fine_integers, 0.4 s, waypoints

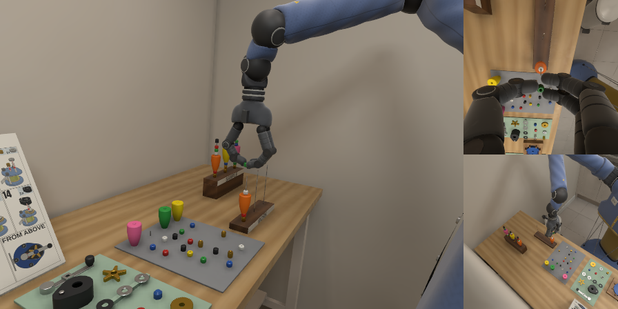R 679 -30 184, -1 1 -100, -87 -50 0, 5, tips 0 -16 159, 15 10 160, -15 14 160. Base. Camera 44 453 393, 81 -55 -22, -54 -84 7
67896,-3033,18376,-27206,15673,129,489,0,-1551,15872,1517,977,15995,-1517,1398,16045,0,0,0

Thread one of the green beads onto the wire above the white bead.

68388,-4121,18030,-27060,16065,1,345,0,-1511,15868,1517,966,16002,-1517,1226,15962,-4,6,-2
